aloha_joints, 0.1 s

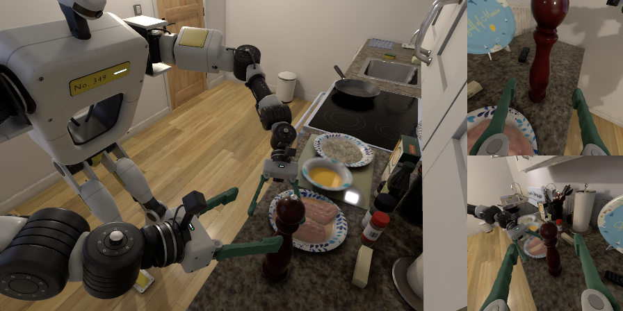R joints 123 47 -104 83 -10 29 87, 762 -166 306, 42 85 -31, 90 -44 0, 124. L joints 113 22 -110 69 -4 22 86, 771 -14 148, 32 -85 -42, -93 -36 0, 124. Torso joints 482. Camera 876 -450 703, -38 68 -63, 86 51 3
[1.965, 0.393, -1.922, 1.200, -0.076, 0.378, 1.496, 1.00, 2.143, 0.823, -1.810, 1.450, -0.172, 0.503, 1.519, 1.00, 0.482]

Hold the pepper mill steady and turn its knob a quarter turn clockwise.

[1.934, 0.320, -1.913, 1.087, -0.075, 0.410, 1.491, 1.00, 2.121, 0.769, -1.798, 1.401, -0.168, 0.493, 1.519, 1.00, 0.482]
